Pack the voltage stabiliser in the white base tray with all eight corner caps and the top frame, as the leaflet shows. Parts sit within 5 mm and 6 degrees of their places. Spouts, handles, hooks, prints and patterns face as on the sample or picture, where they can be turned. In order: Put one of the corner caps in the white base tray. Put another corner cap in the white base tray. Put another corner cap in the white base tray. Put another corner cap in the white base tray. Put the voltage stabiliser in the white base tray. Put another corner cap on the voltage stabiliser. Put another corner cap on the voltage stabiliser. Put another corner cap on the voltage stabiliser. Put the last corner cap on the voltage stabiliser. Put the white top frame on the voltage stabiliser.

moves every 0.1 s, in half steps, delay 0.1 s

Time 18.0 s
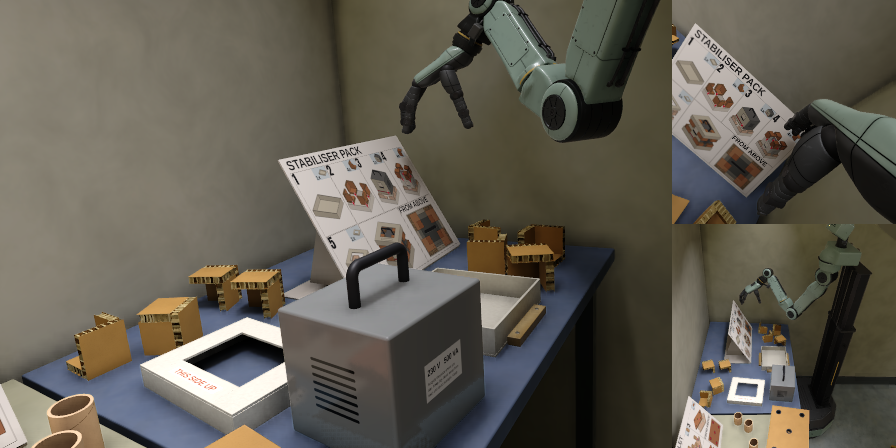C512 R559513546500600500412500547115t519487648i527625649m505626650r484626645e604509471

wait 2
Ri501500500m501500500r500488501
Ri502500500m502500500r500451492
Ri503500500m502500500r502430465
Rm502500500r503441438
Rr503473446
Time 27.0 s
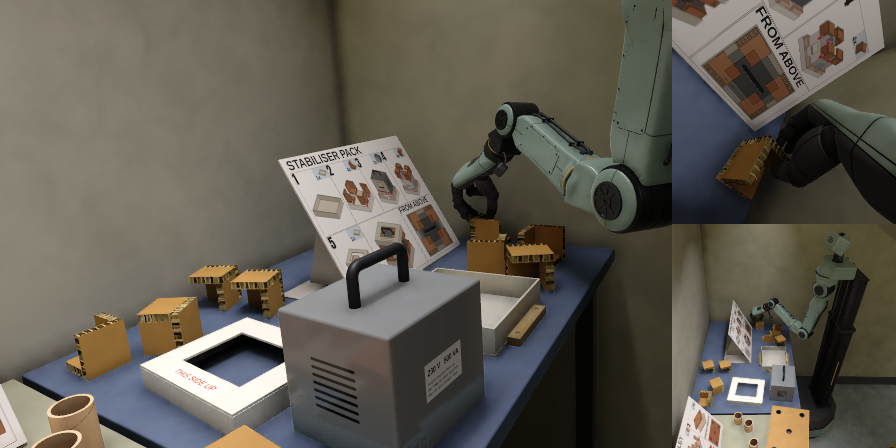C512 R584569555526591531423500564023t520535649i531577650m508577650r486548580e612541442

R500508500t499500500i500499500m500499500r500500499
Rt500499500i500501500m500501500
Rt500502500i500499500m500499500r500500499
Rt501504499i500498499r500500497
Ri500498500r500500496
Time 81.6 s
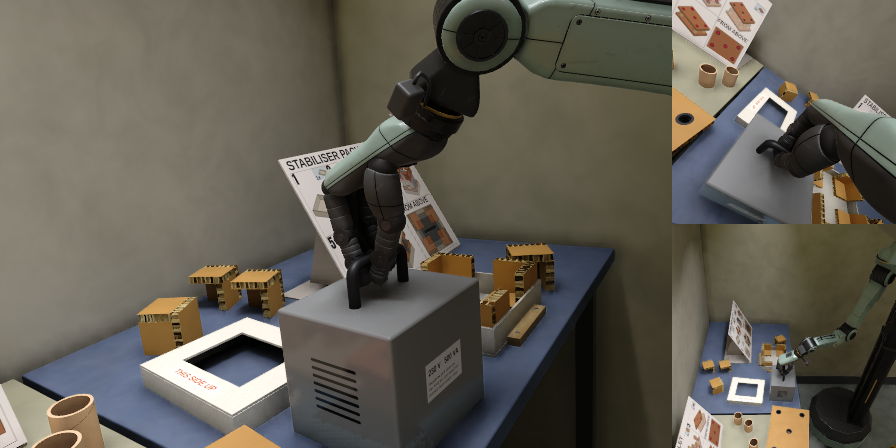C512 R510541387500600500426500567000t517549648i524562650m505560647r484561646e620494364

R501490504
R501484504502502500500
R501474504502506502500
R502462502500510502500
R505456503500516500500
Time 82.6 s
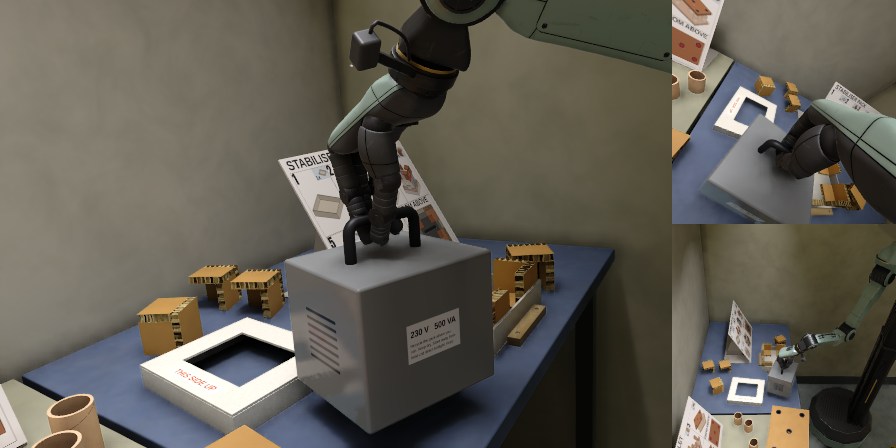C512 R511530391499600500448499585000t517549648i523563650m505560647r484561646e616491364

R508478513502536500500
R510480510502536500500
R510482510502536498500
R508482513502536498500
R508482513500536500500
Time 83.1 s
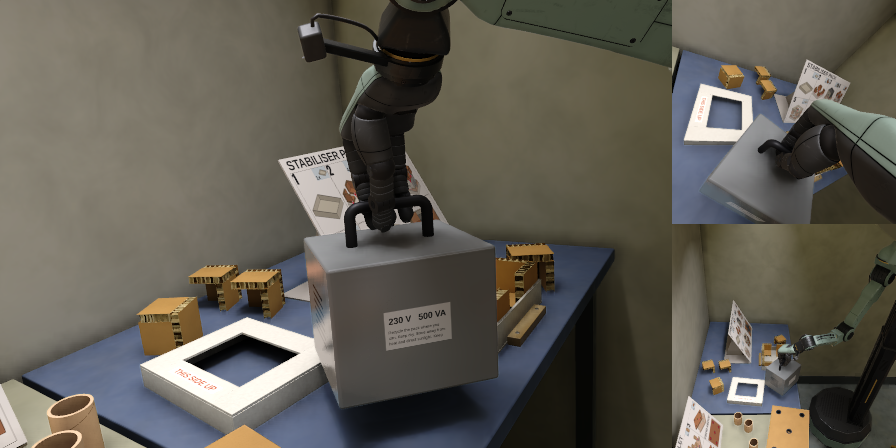C512 R513528394500600500480499598000t517549648i523563650m505560647r484561646e609487363

R508482511500536500500
R508484511502536498500
R508486509502536498500
R510492509500534498500
R508500509500532498500i503479491r500495497
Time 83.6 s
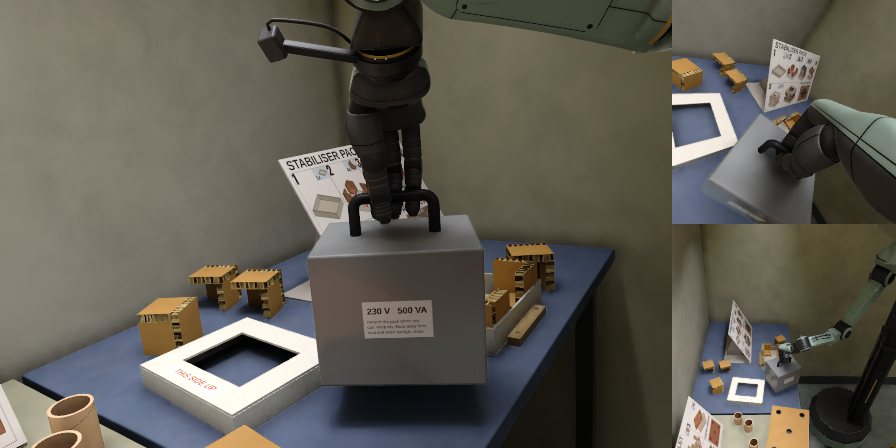C512 R515526397499600501516499599000t517549648i523563650m505560647r484561646e601481363

R508508509500528498500
R505514507500522498500
R505518503500516498500t504527489i499481492
R504516501500510500500
R504512499500506500500i496483493
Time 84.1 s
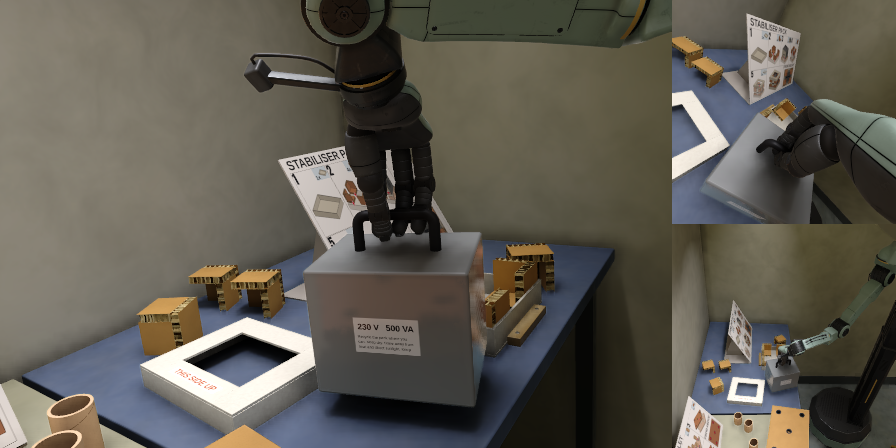C512 R516533399500600501538499593000t521549648i533561650m505560647r483562646e594475365

R502504500i493486494
hold
Rt503526489i497481492
hold
hold
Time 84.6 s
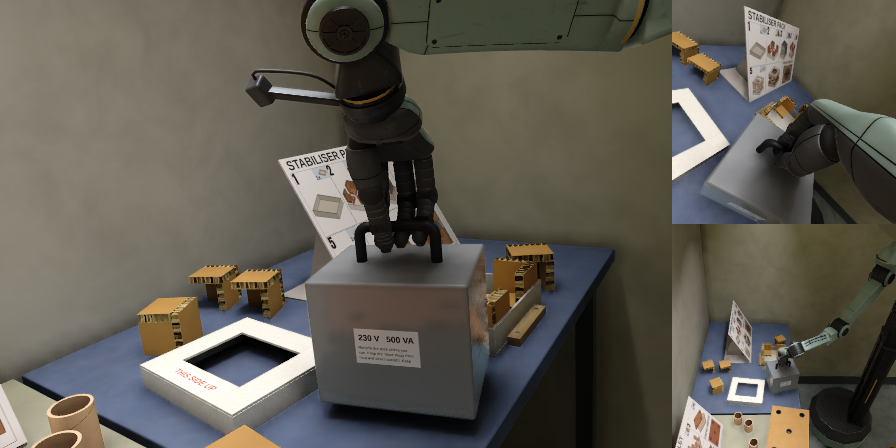C512 R516535399500600501539499592000t520550648i529563651m505560647r483562646e594474365

hold
hold
R504502497
R506514497
R506516497498502498500
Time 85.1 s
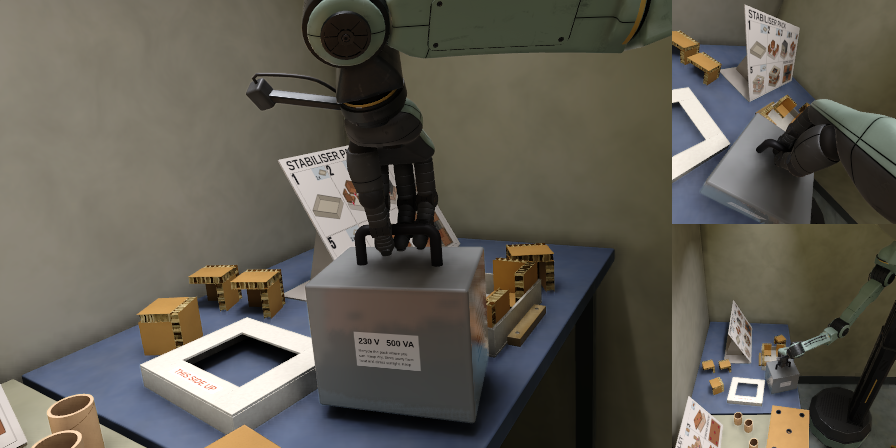C512 R516537399500600501539500592000t520550648i529563651m505560647r483562646e594474365

R504510497
R504504499
R502498500t502525489i497480491m501497498r502493497
hold
hold
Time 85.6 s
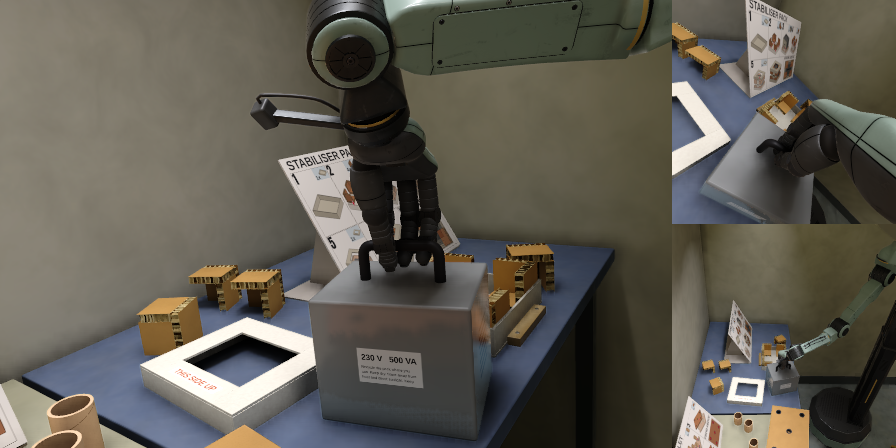C512 R516541399500600500539500592000t519550648i527563650m506560647r483562646e594474365

R502504500t503519492i500485494m500498499r501495497
Rt501507498i501495499m500499500r500498499
Rt501500500i501501500m500501500r500501500
Rt501499500r500502500
Ri500500499m500502500
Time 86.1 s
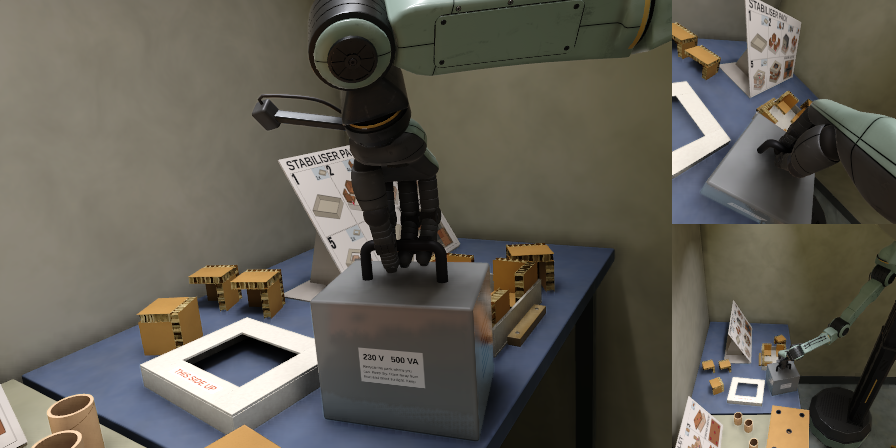C512 R516541399500600500539500592000t519548648i527564651m506561647r484562646e593473365

R502498498t500499500r500502500
R502490500t500497500i500503500m500504500r500503500
R504482499t500493500i500510500m500508501r500505500
R506470499t500490500i500514500m499513502r500511500
R510458496t500488500i500513499m499516501r500519500
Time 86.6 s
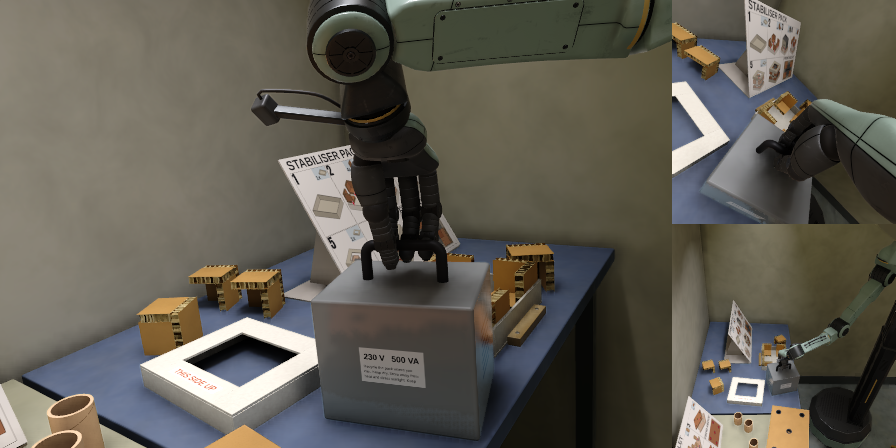C512 R517539399500600500539500592007t519544648i527571650m506569648r484570647e594474365

R515454493502496500500t500488501i500509500m499517501r501514498
R521460492502490500500t501488501i500508500m500514501r500512499
R519470493500480498500m500506500r500504499
R515480495500470498500m500499500r500501500
R510490498500458500500m500498500
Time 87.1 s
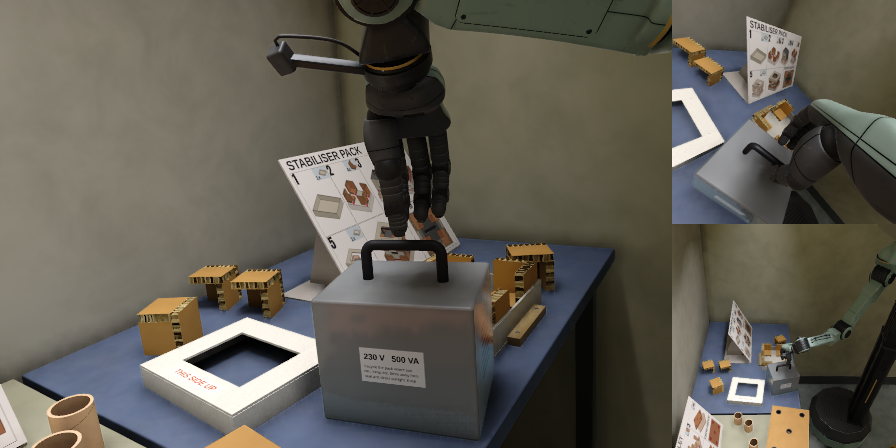C512 R521528397500600500525500597041t520527649i527586650m505588649r484588645e603482363

R504498501500446500500
R502500502500434500500
R502500500500426500500
R500502500500424500500
R500502500500424500500
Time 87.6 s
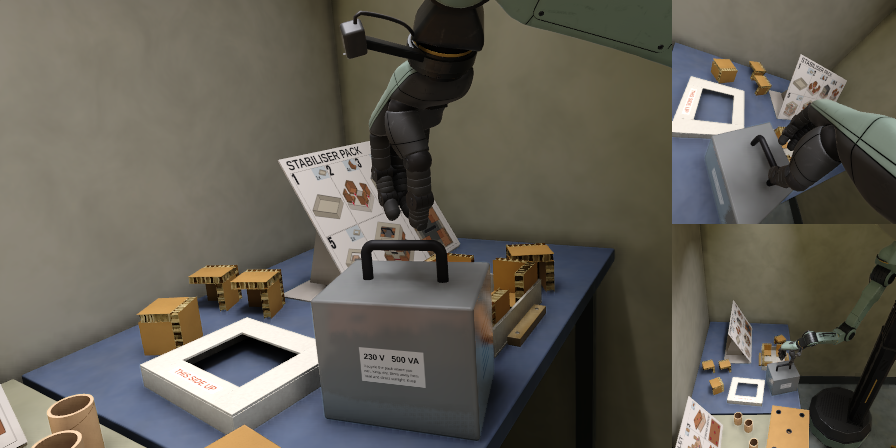C512 R522528397501600500469500595041t520526649i527586650m505587650r484587645e616491364

R500500500500426502500
R500500500498428502500
R500500500498430502500
R500502502498432500500
R500502502498434500500
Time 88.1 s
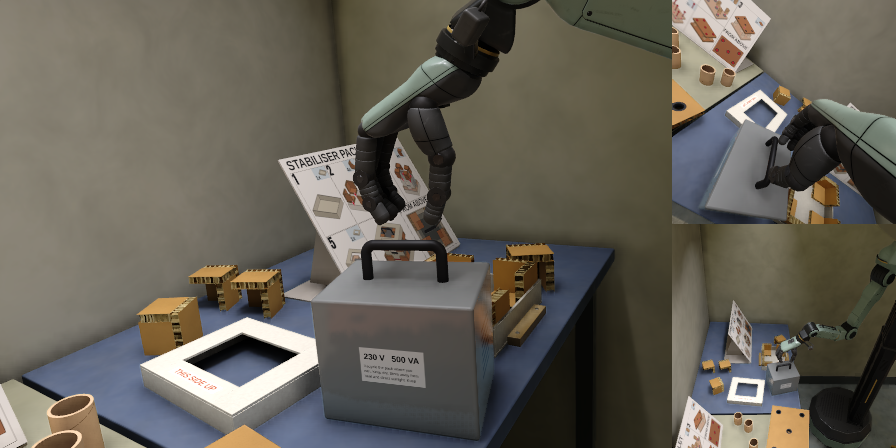C512 R522528397500600501415500552041t520526649i527586650m505587650r484587645e629497368

R500500500498434500500
R500500500498434500500
R500500500498434500500
R500502500498434500500
R500500502498432500500
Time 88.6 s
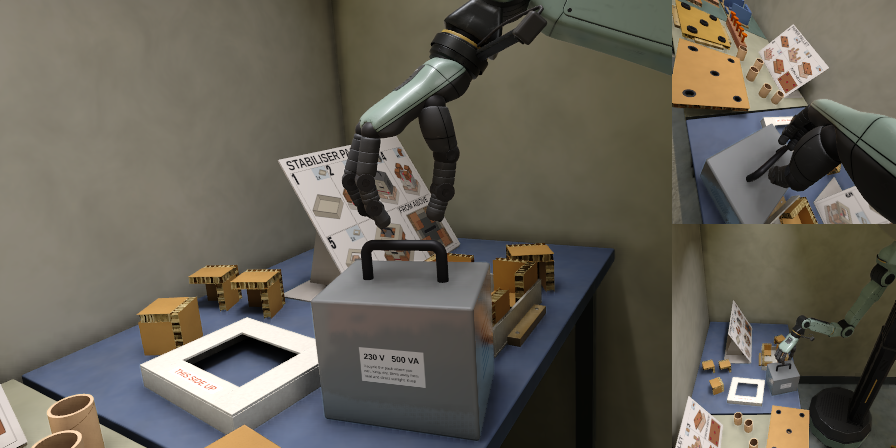C512 R522528397500600501401500484041t520526649i527586650m505587650r484587645e628496377

R500500502498430500500
R500500500498428500500
R500500500500428498500
R500500502500430498500
R500498500498438498500
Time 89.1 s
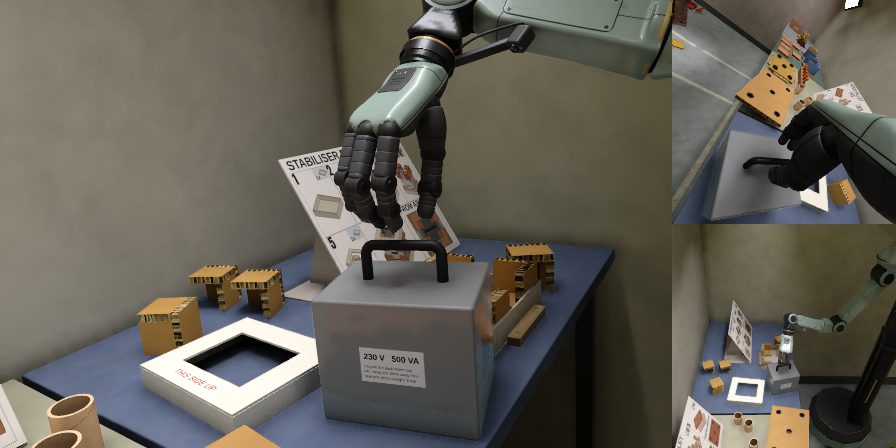C512 R522528397499600501429500430041t520526649i527586650m505587650r484587645e618489385

R500498500498450498500
R500498500500464498500
R500498500500474500500
R500500500500484500500
R500500500500492500500
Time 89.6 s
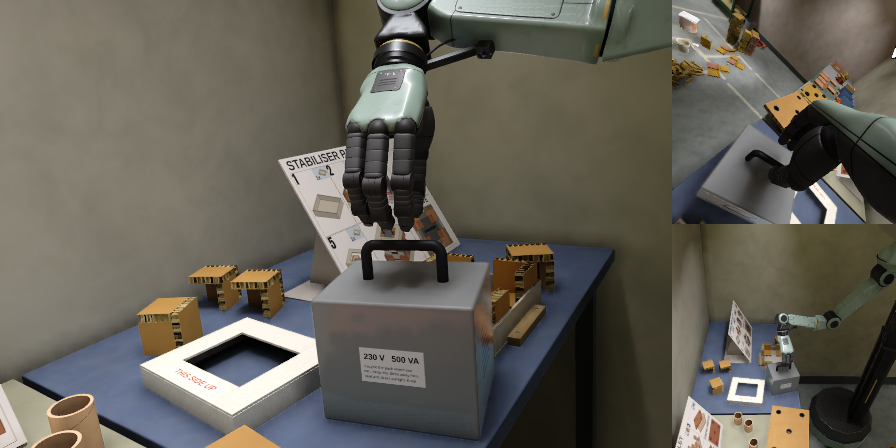C512 R522528397499600500461499408041t520526649i527586650m505587650r484587645e607480390

hold
hold
R502502500t500502500i500499500r500501500
R502514500500500498500t500505500i500495500m500497500r500497500
R502526500t500506500i500494500m500495500r500496500
R502538498t500506500i501494500
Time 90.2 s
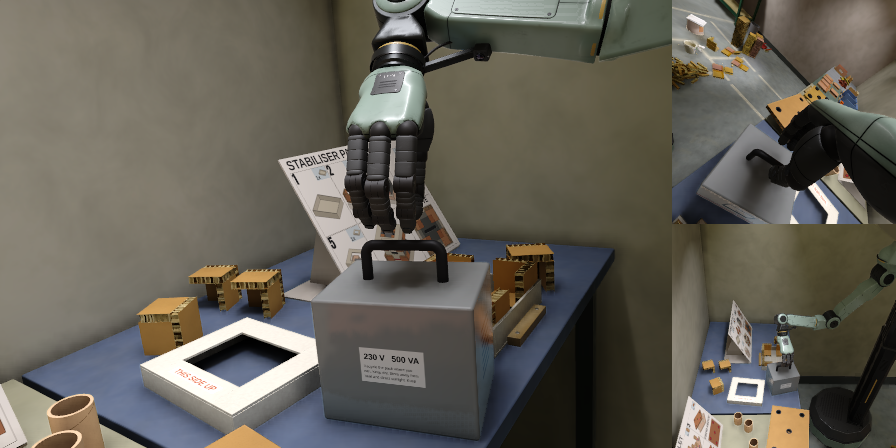C512 R522529397500600500463500407038t520528649i527585650m505586650r484587645e606479391

R502546498t500505500i501494500m500495500r500496500
R502540500t500505500i500494500m500495500r500496500
R502528500t499505500i500494500m500495500r500496500
R500516500t499505500i500494500m500495500r500496500
R500508500t500505499i500494499m500495500r500496500
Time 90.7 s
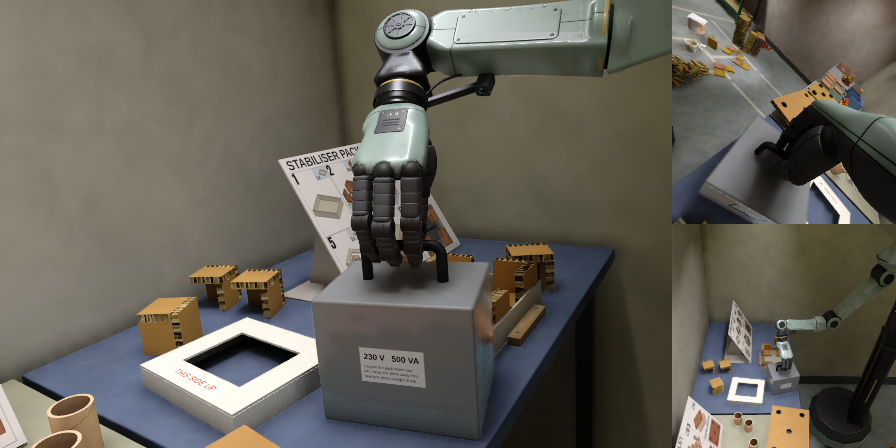C512 R522539397500600500463500407021t520537649i527575650m505578650r484580645e606480391

Rt500506499i500494499m500495500r500496500
Rt500505500i500495500m500495500r500496500
Rm500495500r500496500
R500500500500500498500t500503500i500496500m500495500r500496500
Rt500505500i500495500m500495500r500496500
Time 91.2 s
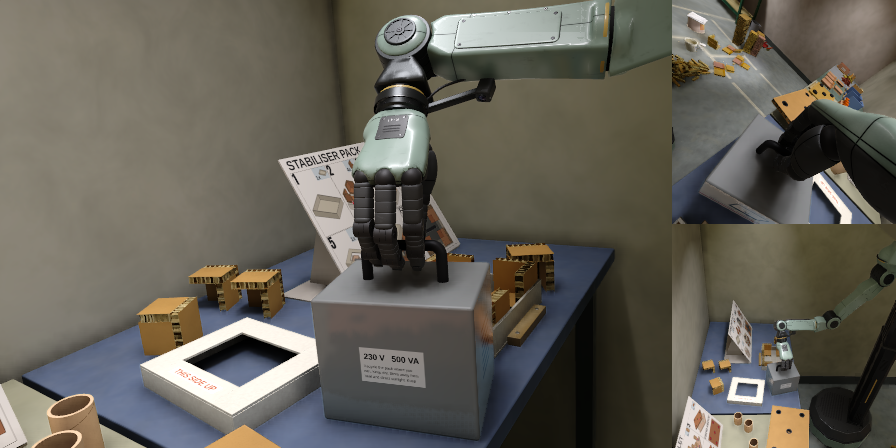C512 R522541397500600500463500407004t520544649i527566650m505569650r484573645e606479391

Rt500505500m500495500r500496500
Rt500499500i500499500m500495500r500496500
Rt501510496i499493497m500498499r500494500
Rt502522491i499487494m501497497r500492500
Rt504530486i499483492m501495496r500492500
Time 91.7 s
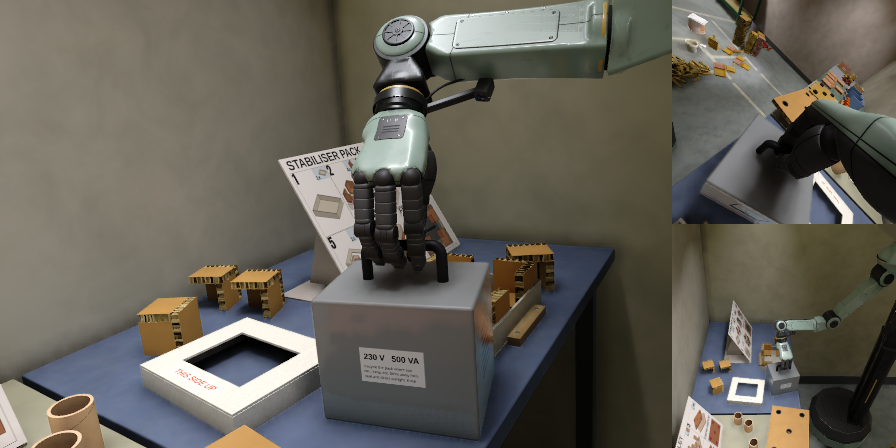C512 R522541397501600500463500407000t520546649i527563650m505563650r484567645e606479391

Rt504528488r500494498
Ri498484493
R500494498t503526489r501495498
Ri499483493r501496498
R500488500t504525489
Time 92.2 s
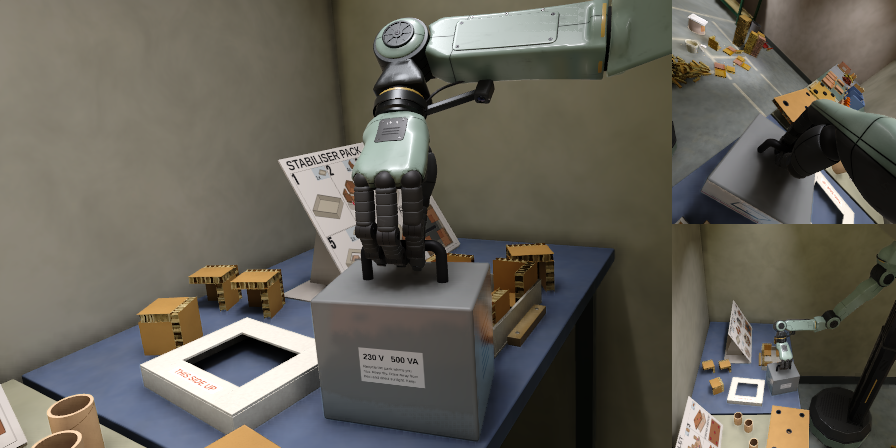C512 R522541397501600499463500407000t519550647i525563649m506560647r484562645e606479391

R500478500500502502500
R500462500500504502500
R502446502500508502500
R505436503500514502500
R505424503500520502500
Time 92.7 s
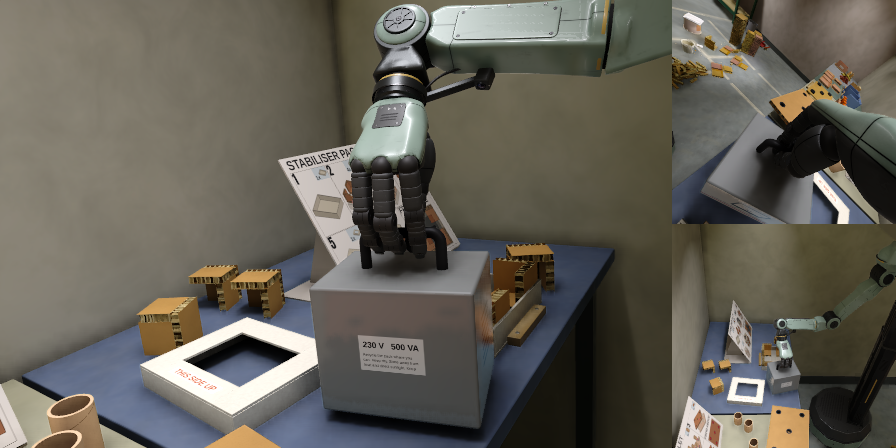C512 R522536397501600500460500408000t520550647i530562650m506561647r484563646e607480390

R505426505500526500500
R506438509500530500500
R508452513500534502500
R509462517500536502500
R512468520500536500500
